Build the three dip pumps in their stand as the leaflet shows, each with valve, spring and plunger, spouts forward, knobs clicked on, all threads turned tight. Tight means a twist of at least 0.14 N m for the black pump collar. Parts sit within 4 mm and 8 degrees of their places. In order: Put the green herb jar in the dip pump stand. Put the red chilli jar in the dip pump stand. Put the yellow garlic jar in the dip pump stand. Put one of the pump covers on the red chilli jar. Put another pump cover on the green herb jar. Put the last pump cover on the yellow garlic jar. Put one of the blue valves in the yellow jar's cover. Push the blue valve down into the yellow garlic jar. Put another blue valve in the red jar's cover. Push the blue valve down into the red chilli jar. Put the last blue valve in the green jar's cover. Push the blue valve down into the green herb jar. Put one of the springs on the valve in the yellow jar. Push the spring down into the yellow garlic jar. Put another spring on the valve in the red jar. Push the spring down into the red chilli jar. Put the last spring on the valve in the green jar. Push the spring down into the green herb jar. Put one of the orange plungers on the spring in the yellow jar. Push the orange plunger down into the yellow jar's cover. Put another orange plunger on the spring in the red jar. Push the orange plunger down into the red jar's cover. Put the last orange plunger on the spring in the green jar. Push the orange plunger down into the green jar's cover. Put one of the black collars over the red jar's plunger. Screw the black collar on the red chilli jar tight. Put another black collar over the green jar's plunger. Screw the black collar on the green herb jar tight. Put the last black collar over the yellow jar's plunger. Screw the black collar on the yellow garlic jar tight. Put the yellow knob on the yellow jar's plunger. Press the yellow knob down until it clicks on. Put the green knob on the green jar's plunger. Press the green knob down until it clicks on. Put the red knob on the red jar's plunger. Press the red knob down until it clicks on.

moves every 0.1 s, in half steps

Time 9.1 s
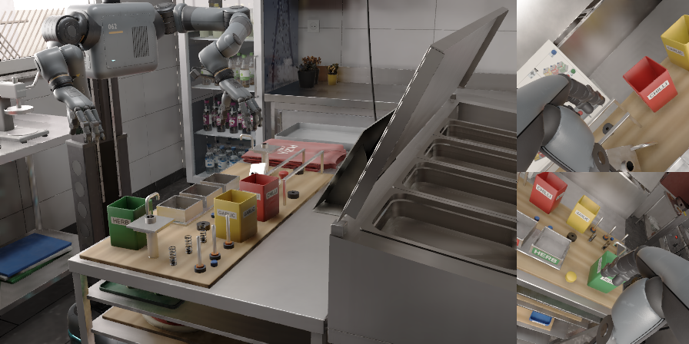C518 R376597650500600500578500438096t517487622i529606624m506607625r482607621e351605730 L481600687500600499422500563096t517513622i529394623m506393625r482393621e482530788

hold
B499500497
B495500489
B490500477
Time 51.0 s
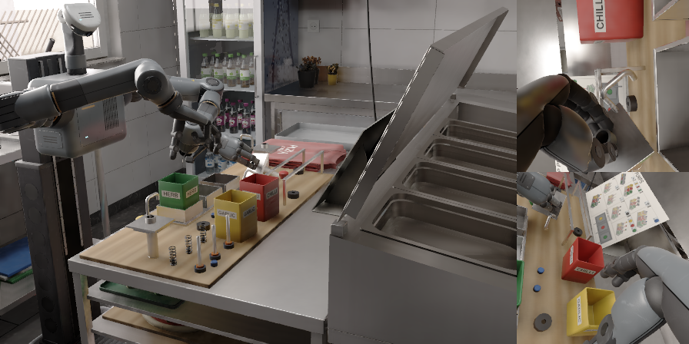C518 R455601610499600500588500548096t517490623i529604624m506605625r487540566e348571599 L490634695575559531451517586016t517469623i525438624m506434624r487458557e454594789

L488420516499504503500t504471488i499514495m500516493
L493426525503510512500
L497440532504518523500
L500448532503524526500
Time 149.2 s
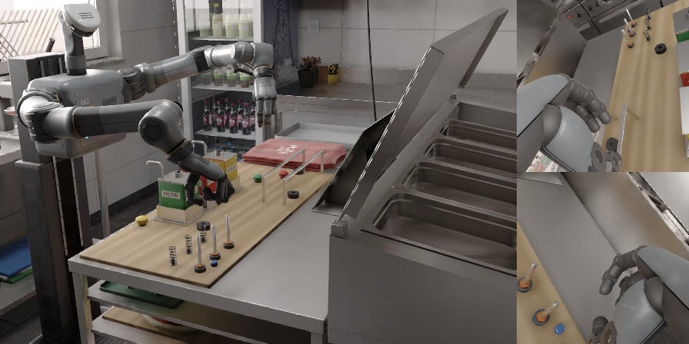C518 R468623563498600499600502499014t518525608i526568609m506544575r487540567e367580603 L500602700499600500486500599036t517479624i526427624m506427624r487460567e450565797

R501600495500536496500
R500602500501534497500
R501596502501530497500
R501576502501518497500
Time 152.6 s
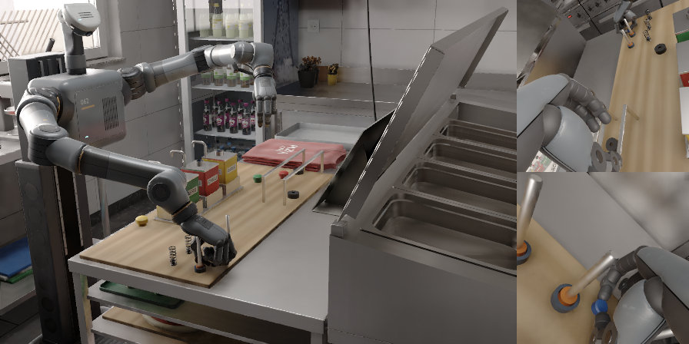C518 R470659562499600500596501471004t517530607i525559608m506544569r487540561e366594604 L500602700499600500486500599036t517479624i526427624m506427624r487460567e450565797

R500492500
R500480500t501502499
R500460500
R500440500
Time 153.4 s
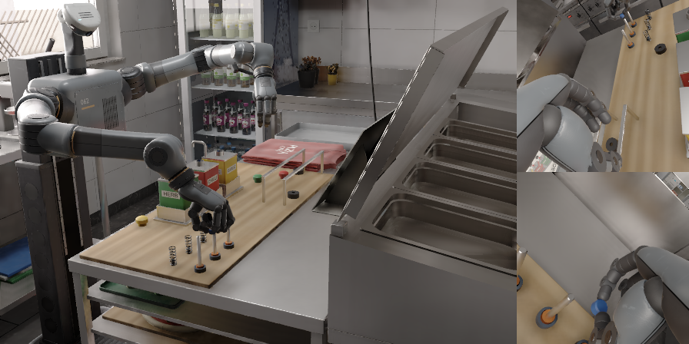C518 R469636564500600499597500474004t517530607i525559609m506544568r487541561e361585601 L500602700499600500486500599036t517479624i526427624m506427624r487460567e450565797

R476442567500470500500
R471464579500466500500
R469478582501464502500
R469484582501464502500
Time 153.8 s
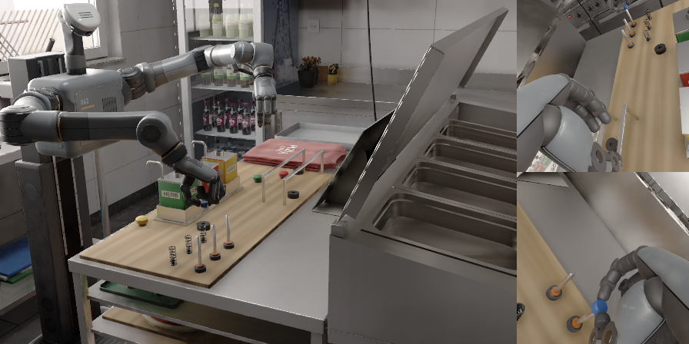C518 R463627580500600499600500498004t517530607i525559609m506544568r487541561e351579599 L500602700499600500486500599036t517479624i526427624m506427624r487460567e450565797

R472484583501462502500t501503499i500496498
R472486583501462502500t501504499
R470486584501464502500m500500499r500501499
R470484584502464499500
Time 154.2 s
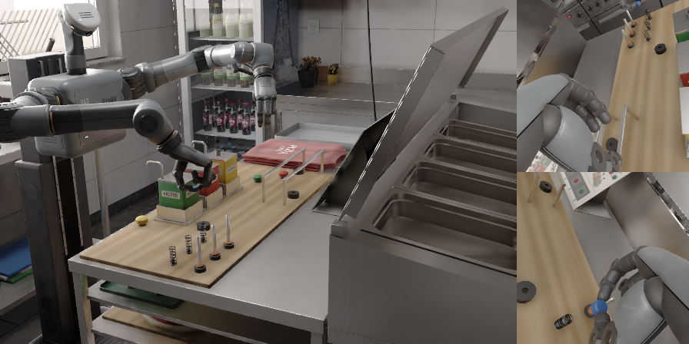C518 R457623598500600498597501525004t517530607i525558609m506544568r487541561e345577598 L500602700499600500486500599036t517479624i526427624m506427624r487460567e450565797

R469484582502462499500
R472486583501462502500e487488501
R472486583501464502500e494484501
R473484585501464502500e498492501
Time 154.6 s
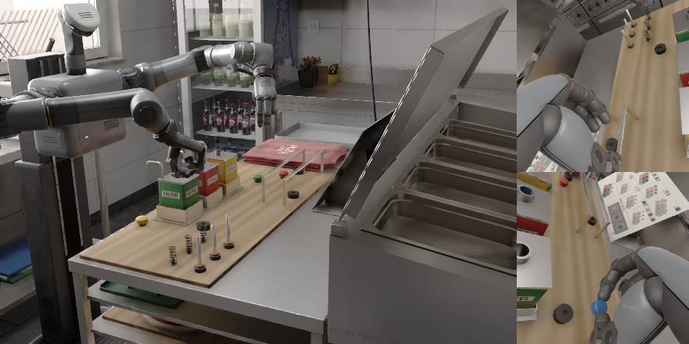C518 R450620616500600498586501551004t517530608i525558609m506544567r487542560e342574598 L500602700499600500486499599036t517479624i526427624m506427624r487460567e450565797

R472484583501462502500
R472484583501462502500
R471486581500464500500
R472494576500466500500
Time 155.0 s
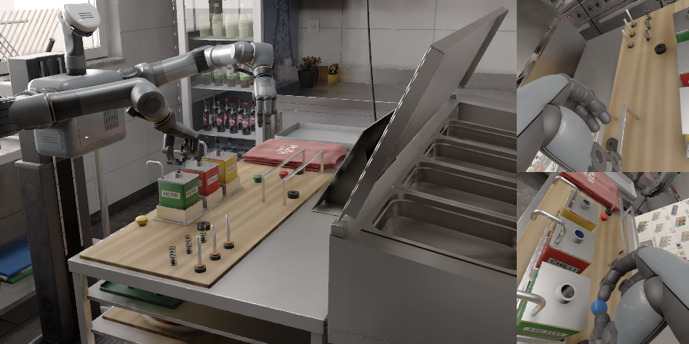C518 R444616634500600498569501573004t517530608i525558609m506544567r487542560e342574598 L500602700499600500486500599036t517479624i526427624m506427624r487460567e450565797

R480508558503476501500
R491528528503488501500t501503499
R499532505i500497499
Rm500500501r500499501
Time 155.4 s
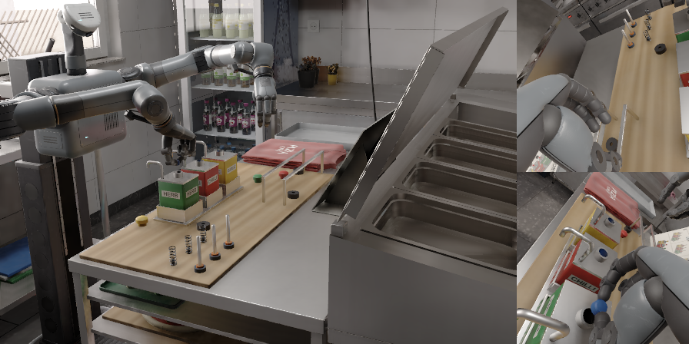C518 R441620642500600499560501580004t517530608i525558609m506544567r487542560e343576598 L500602700499600500486500599036t517479624i526427624m506427624r487460567e450565797

hold
hold
hold
R500500500
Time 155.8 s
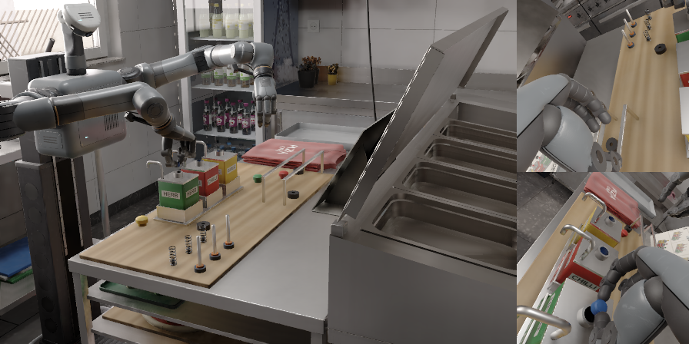C518 R441621642500600499560501580004t517530608i525558609m506544568r487541561e343576598 L500602700499600500486500599036t517479624i526427624m506427624r487460567e450565797

R499504498
R501510497501500497500
R501512497
R502512499501502497500
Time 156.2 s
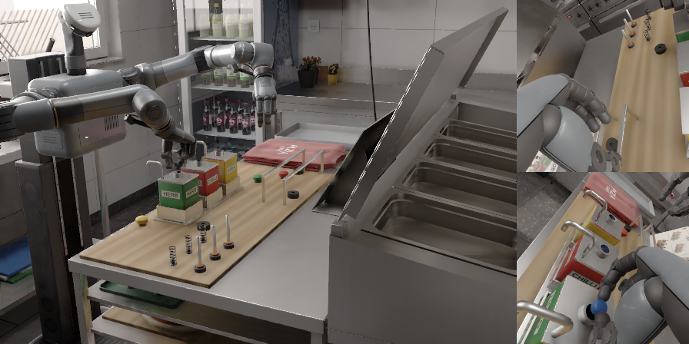C518 R441623641501600499560500580004t517530608i525558609m506544568r487541561e343577598 L500602700499600500486500599036t517479624i526427624m506427624r487460567e450565797

R500510500
R500508500
R500504500
R500504500
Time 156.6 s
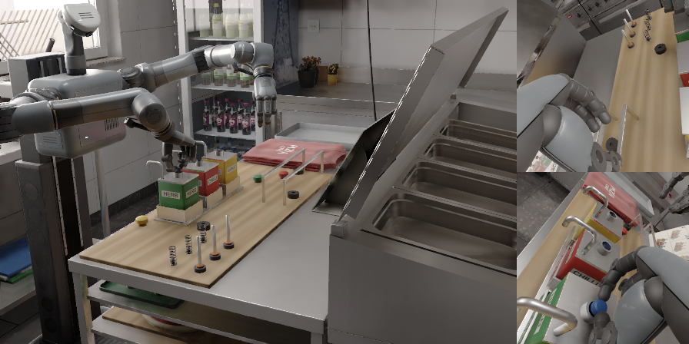C518 R442624641502600500561499580004t517530608i525558609m506544568r487541561e342577598 L500602700499600500486500599036t517479624i526427624m506427624r487460567e450565797

R500504500
R500504500
hold
R500502500
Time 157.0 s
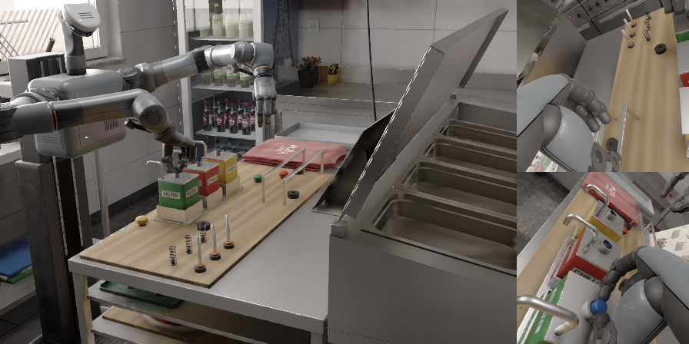C518 R442625641502600500561499580004t517530608i525558609m506544568r487541561e342577598 L500602700499600500486500599036t517479624i526427624m506427624r487460567e450565797

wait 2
Rt500502500i500498499
Rt500501500i500499500
Rt500499500i500501500
Rt500499500
Rt500498500i500502500
Rt500497500i500503500
Rt501494500i501508500m500500501r500500501
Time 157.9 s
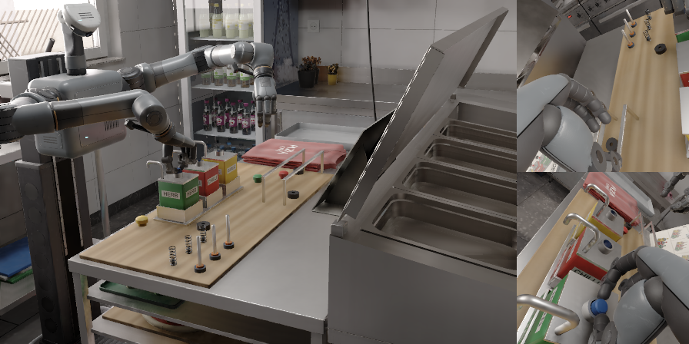C518 R442625641502600500561499580009t517527608i525561609m506544568r487541561e342578598 L500602700499600500486500599036t517479624i526427624m506427624r487460567e450565797

Rt500490501i501512500m500500504r500499503
Rt500486503i501516500m500500505r500499504
Rt499484509i501517507m500500505r500500504
Rt500485514i501518515r500500503
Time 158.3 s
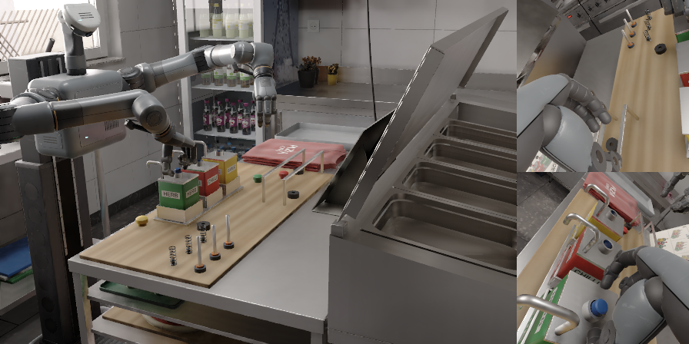C518 R442625641502600500561499580034t517511614i527580614m506544574r487540565e342578598 L500602700499600500486500599036t517479624i526427624m506427624r487460567e450565797

Rt500482512i501518514
Rt500485507i501514508
Rt500490502
Rt500497500
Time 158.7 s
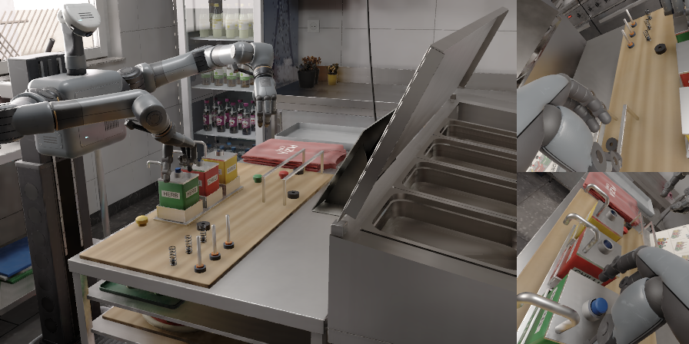C518 R442625641502600500561499580060t517494624i528598625m506544574r487540566e342578598 L500602700499600500486500599036t517479624i526427624m506427624r487460567e450565797

hold
hold
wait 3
R500498500
R498486501
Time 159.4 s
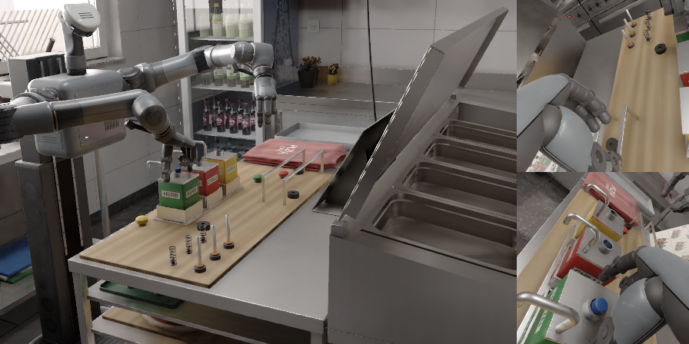C518 R442625641502600500561499580059t517495623i528598625m506544574r487540566e342578598 L500602700499600500486500599036t517479624i526427624m506427624r487460567e450565797

R498474501e501482502
R500468500e501482502
R500466500
R494470494498500501500
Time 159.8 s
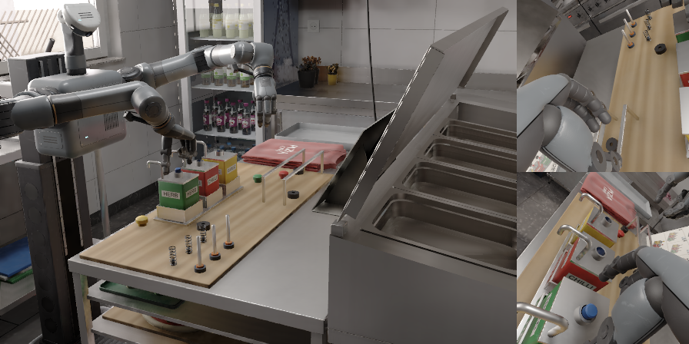C518 R441619641502600499561499580059t517495623i528598625m506544574r487540566e342575598 L500602700499600500486500599036t517479624i526427624m506427624r487460567e450565797

R492474486496500505500
R487484477494500506500
R482494473492500507500
R481498472493500508500
